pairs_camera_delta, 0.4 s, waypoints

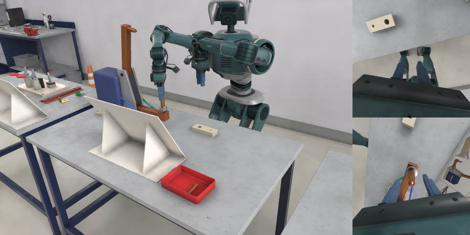R -71 -109 1443, 7 90 44, -6 44 -90, 59. L 127 -180 1519, 6 89 44, -41 -38 83, 30. Base. Camera 710, -6 -90 -44

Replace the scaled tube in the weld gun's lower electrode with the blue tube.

R: position x=+9 y=-74 z=+23 rotation rx=+0.1 ry=+0.0 rz=-0.1 | L: position x=+0 y=+0 z=+0
